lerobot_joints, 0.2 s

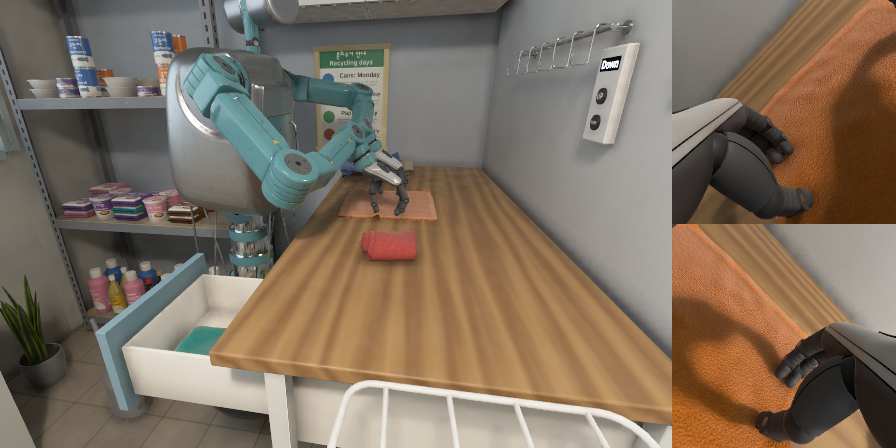R joints 54 29 -70 119 18 -93 72, 459 -83 857, 0 0 -100, 100 2 0, 40, tips 15 19 124, 21 75 125, 4 75 125. L joints 90 37 -110 121 32 -73 98, 461 119 857, 0 0 -100, -100 5 0, 41, tips 15 -19 125, 21 -74 125, 4 -74 125. Torso joints 291. Base. Camera 487 -1004 1163, -17 92 -36, 98 18 -2
{"right_j1.pos": 54.2, "right_j2.pos": 29.3, "right_j3.pos": -70.0, "right_j4.pos": 118.5, "right_j5.pos": 18.4, "right_j6.pos": -92.9, "right_j7.pos": 72.1, "right_grip.pos": 42, "right_thumb_x.pos": 15.4, "right_thumb_y.pos": 19.4, "right_thumb_z.pos": 124.1, "right_index_x.pos": 21.2, "right_index_y.pos": 74.9, "right_index_z.pos": 124.8, "right_middle_x.pos": 4.4, "right_middle_y.pos": 74.7, "right_middle_z.pos": 124.8, "left_j1.pos": 90.3, "left_j2.pos": 37.1, "left_j3.pos": -110.5, "left_j4.pos": 121.5, "left_j5.pos": 32.0, "left_j6.pos": -73.4, "left_j7.pos": 97.6, "left_grip.pos": 42, "left_thumb_x.pos": 15.0, "left_thumb_y.pos": -18.5, "left_thumb_z.pos": 124.6, "left_index_x.pos": 21.3, "left_index_y.pos": -74.4, "left_index_z.pos": 125.3, "left_middle_x.pos": 4.1, "left_middle_y.pos": -74.2, "left_middle_z.pos": 124.9, "t1.pos": 290.5, "forward.pos": 0.0, "left.pos": 0.0, "turn_left.pos": 0.0}

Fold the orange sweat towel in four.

{"right_j1.pos": 54.1, "right_j2.pos": 29.4, "right_j3.pos": -70.0, "right_j4.pos": 118.4, "right_j5.pos": 18.4, "right_j6.pos": -92.6, "right_j7.pos": 72.0, "right_grip.pos": 42, "right_thumb_x.pos": 15.4, "right_thumb_y.pos": 18.7, "right_thumb_z.pos": 124.2, "right_index_x.pos": 21.2, "right_index_y.pos": 74.9, "right_index_z.pos": 125.8, "right_middle_x.pos": 4.4, "right_middle_y.pos": 75.0, "right_middle_z.pos": 124.9, "left_j1.pos": 90.1, "left_j2.pos": 37.0, "left_j3.pos": -110.7, "left_j4.pos": 121.2, "left_j5.pos": 31.8, "left_j6.pos": -73.2, "left_j7.pos": 97.6, "left_grip.pos": 42, "left_thumb_x.pos": 15.2, "left_thumb_y.pos": -18.9, "left_thumb_z.pos": 124.6, "left_index_x.pos": 21.3, "left_index_y.pos": -74.6, "left_index_z.pos": 125.4, "left_middle_x.pos": 4.1, "left_middle_y.pos": -75.3, "left_middle_z.pos": 125.2, "t1.pos": 290.2, "forward.pos": 0.0, "left.pos": 0.0, "turn_left.pos": 0.0}
